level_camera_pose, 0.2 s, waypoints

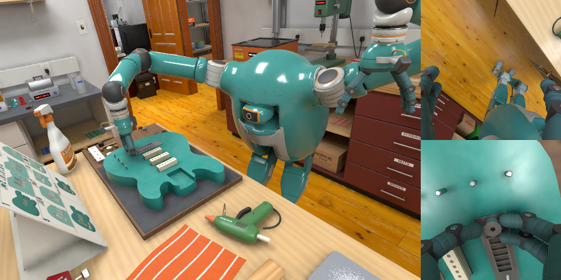R -343 465 813, 0 100 0, -46 0 89, 19, tips 0 -18 129, 12 18 131, -12 17 131. L 360 263 570, 0 100 0, -99 1 13, 126, tips 0 75 145, 12 -74 147, -12 -74 147. Base. Camera 1397, -5 48 88, 99 11 0
R414616453500600500454500589019t500500500i500500500m500500500 L590566393500600500401501513126t500500500i500500500m500500500 B500500500

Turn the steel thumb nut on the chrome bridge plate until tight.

R414616453500600500417500556019i500499500m500499500 B500501500
